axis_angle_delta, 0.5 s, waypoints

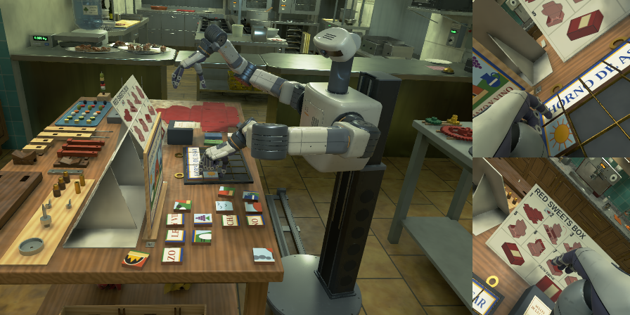R 534 -324 279, 0 0 -100, 100 0 0, 96, tips 15 -12 123, 21 106 124, 4 106 125, -13 107 122, -28 104 102. L 489 -28 27, 16 -1 -99, -98 9 -16, 41, tips 15 -8 124, 15 -85 125, 7 -43 68, -10 -40 59, -22 -40 54. Base. Camera 718 1161 667, -24 -87 -43, -97 23 6

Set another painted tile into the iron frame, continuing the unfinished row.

left position: -0.1 1.0 2.4; rotation: -0.66 0.56 -0.51 0.4; gripper: 4.1; thumb: 0.0 0.0 0.0; index: 0.0 0.0 0.0; middle: 0.0 0.0 0.5; ring: 0.0 -0.1 0.6; little: 0.0 0.0 0.4
base: 0.0 0.0 0.0
